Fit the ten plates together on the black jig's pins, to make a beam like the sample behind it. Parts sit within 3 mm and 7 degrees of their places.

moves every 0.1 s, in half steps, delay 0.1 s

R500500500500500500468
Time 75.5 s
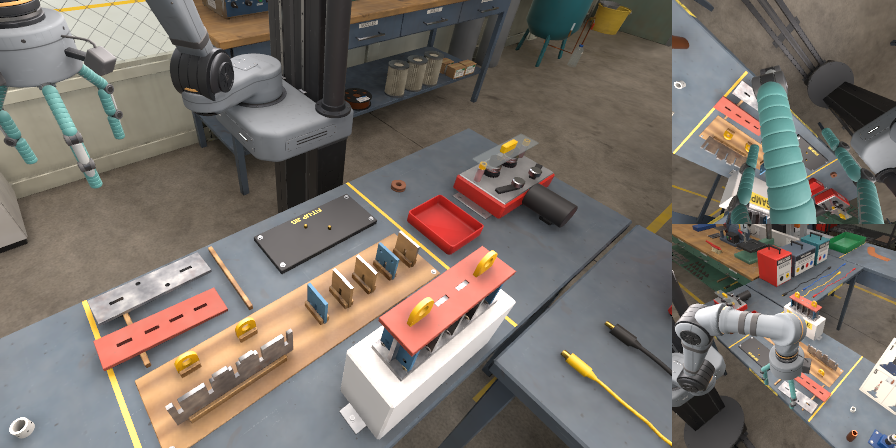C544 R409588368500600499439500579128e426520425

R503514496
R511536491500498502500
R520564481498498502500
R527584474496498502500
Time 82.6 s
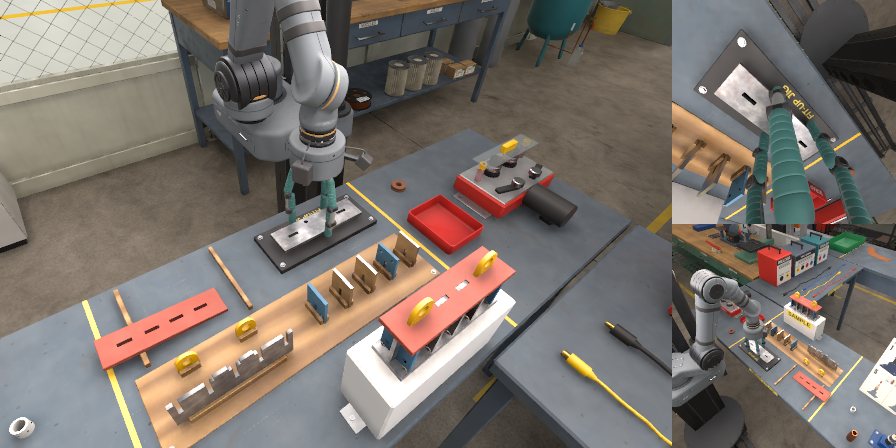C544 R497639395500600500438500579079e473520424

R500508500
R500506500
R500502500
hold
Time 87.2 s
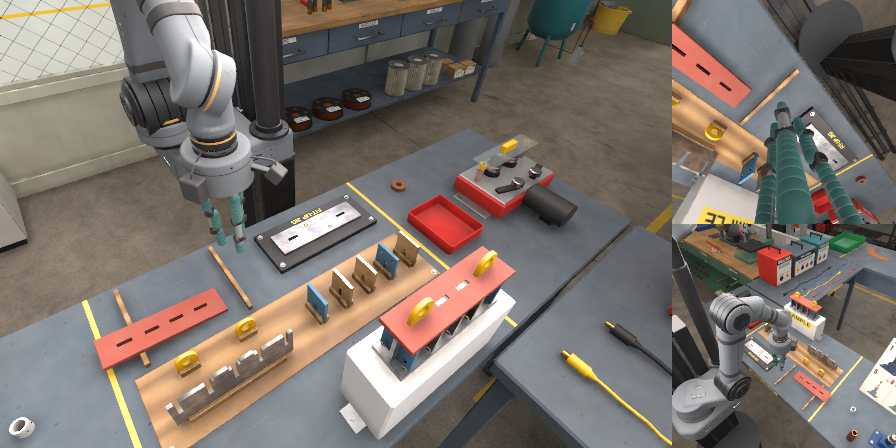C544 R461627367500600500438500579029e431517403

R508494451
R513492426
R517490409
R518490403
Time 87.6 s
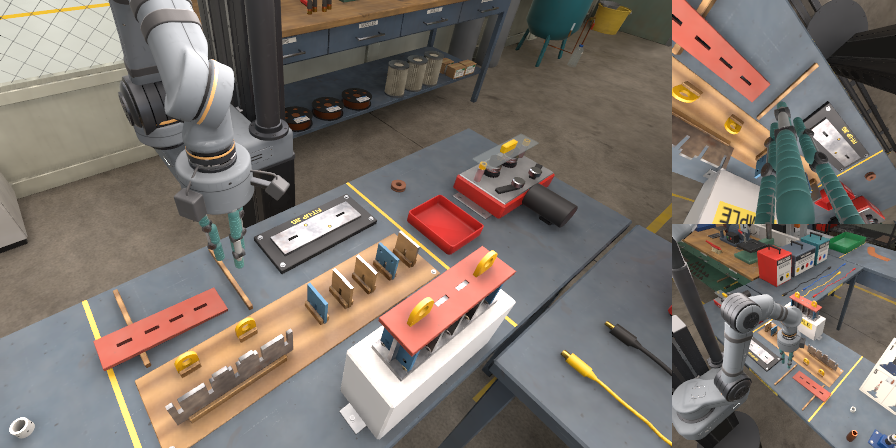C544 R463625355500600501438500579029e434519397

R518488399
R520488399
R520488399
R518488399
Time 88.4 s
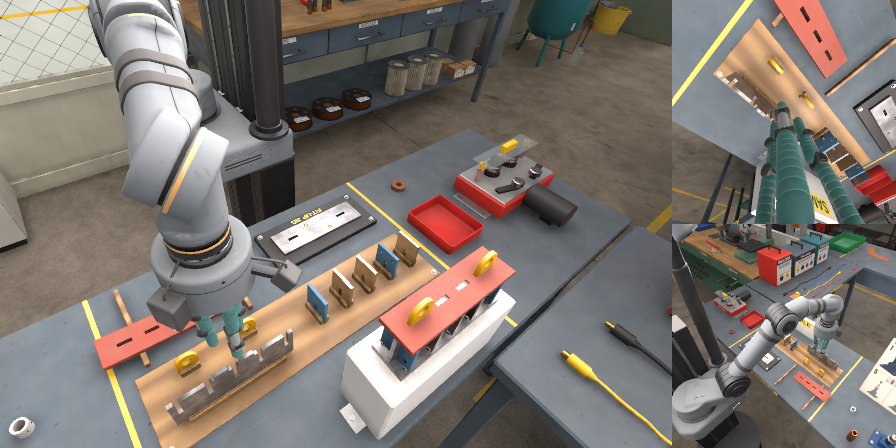C544 R470621313500600501438499579029e446539367

R505502475
hold
R500498496
hold
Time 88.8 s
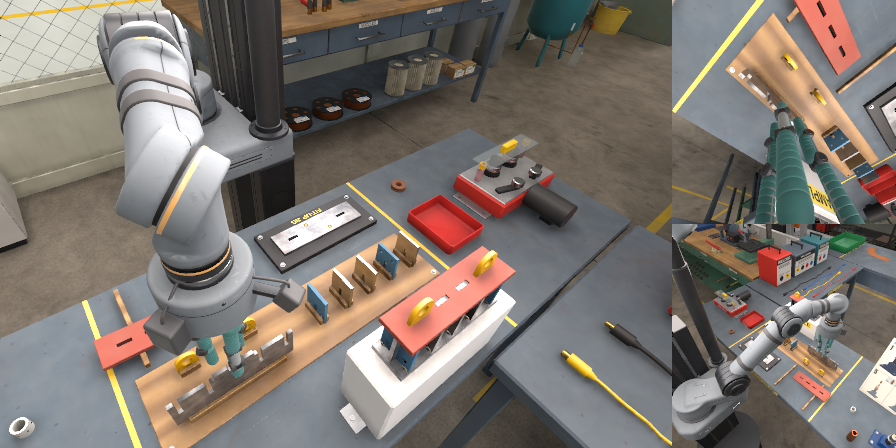C544 R471621309500600500438500579029e448545362

hold
hold
R502514502
R502530502
R502538500
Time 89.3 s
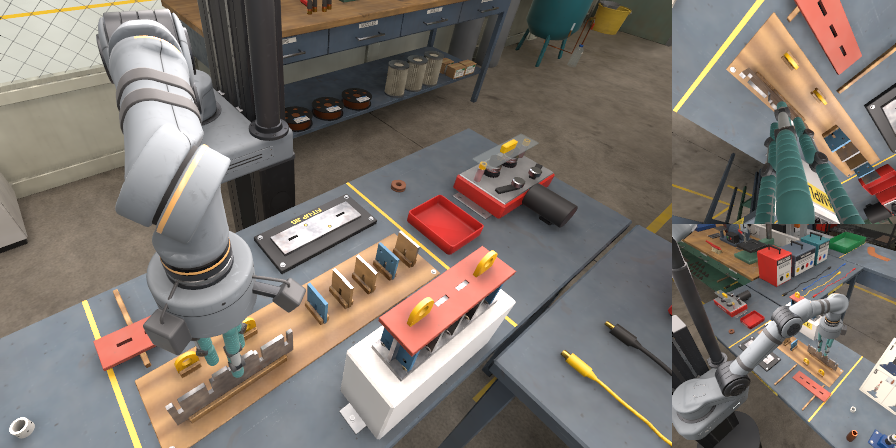C544 R472622309500600500439500579029e448545362

R502538500
R500530502
R500518502
R500508500
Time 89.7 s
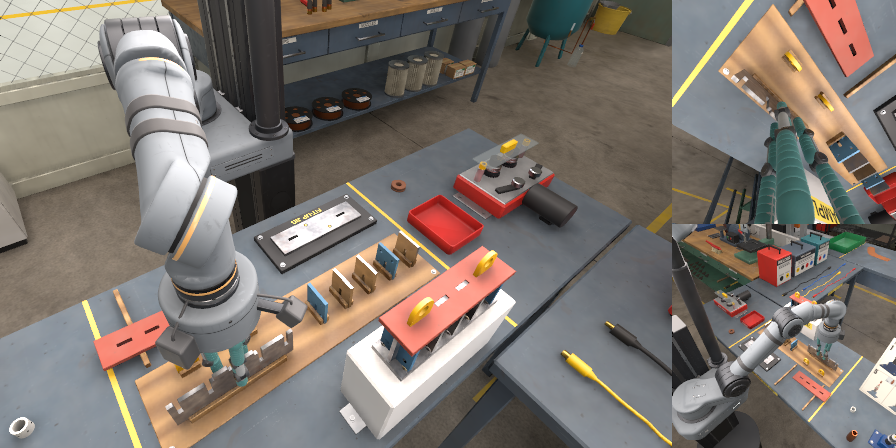C544 R472630309500600500438500579029e448546362

hold
hold
R500500500500500500470
hold
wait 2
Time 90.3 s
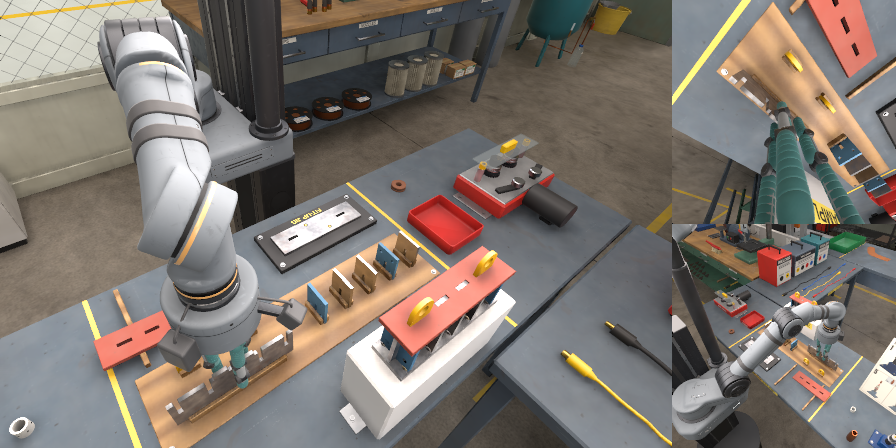C544 R472631309500600500438500579029e448546362

hold
hold
hold
hold
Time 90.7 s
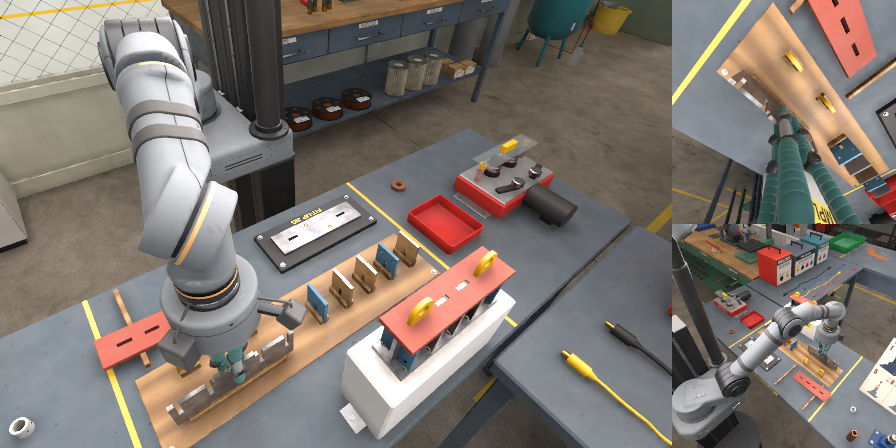C544 R472631309500600500438500579012e448546362

hold
hold
hold
hold
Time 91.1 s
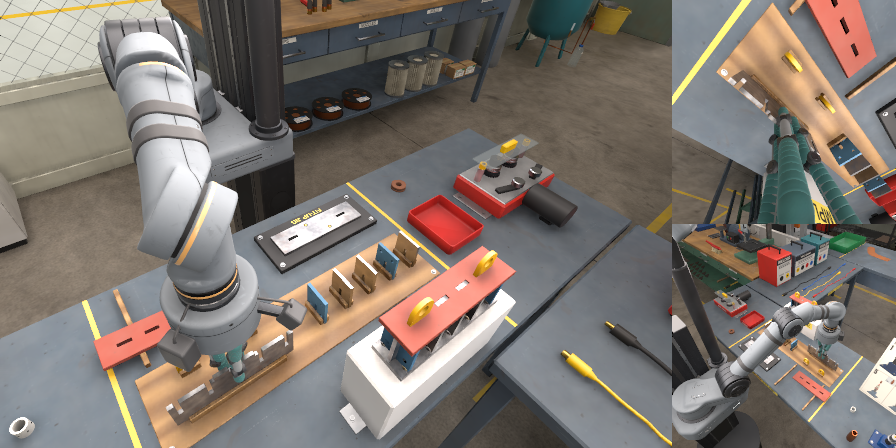C544 R472631309500600500438500579011e448546362

hold
hold
R502498498
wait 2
R502482500
R502466500
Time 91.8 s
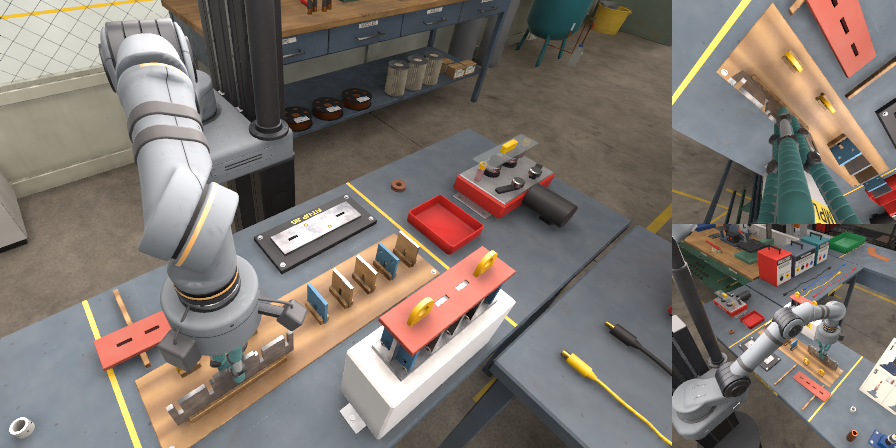C544 R472631309499600501439499579011e448547361

R502446504
R506438515
R513440543
R523454570
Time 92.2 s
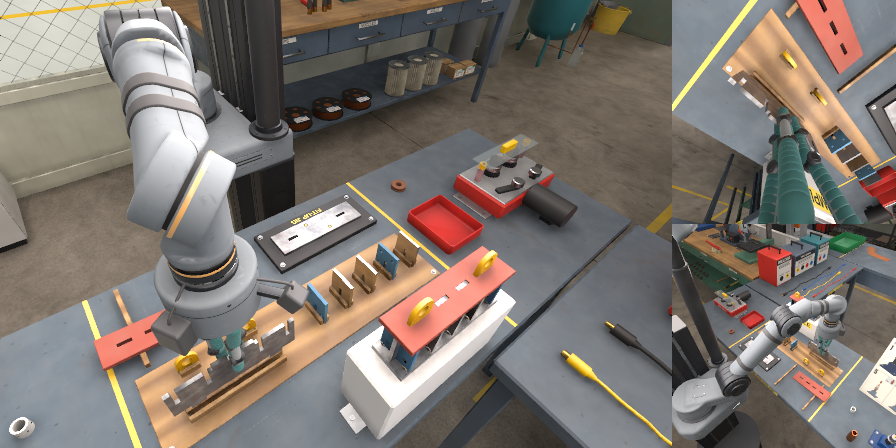C544 R472622310500600500438500579011e448543364

R527464587
R530472597
R531484601
R531496603
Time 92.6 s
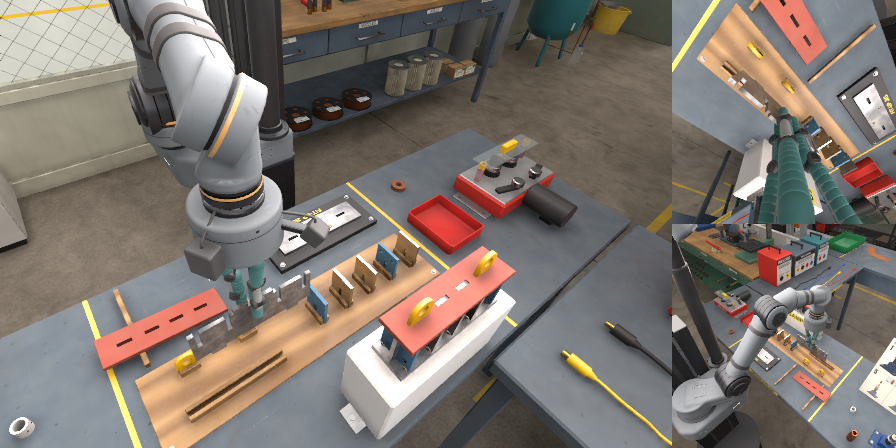C544 R478614328500600499438501579011e447531378

R531506601
R531512599
R531516599
R531518599
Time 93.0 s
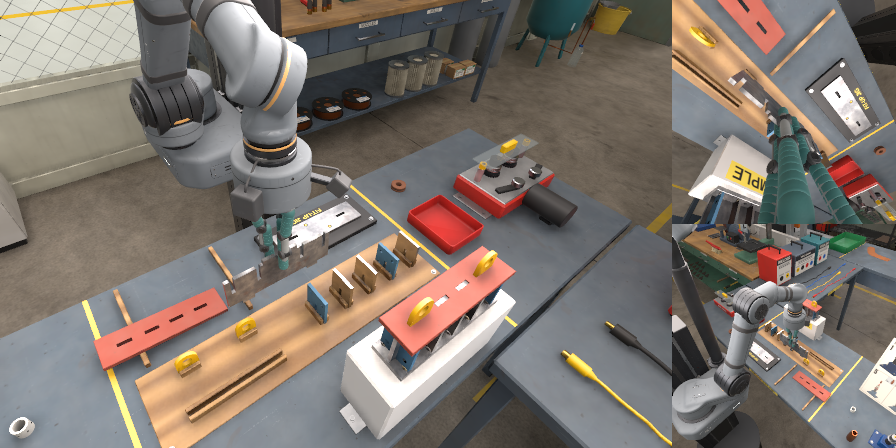C544 R485615350500600499439501579011e447523392

R531518601
R531516601
R531516599
R528516595
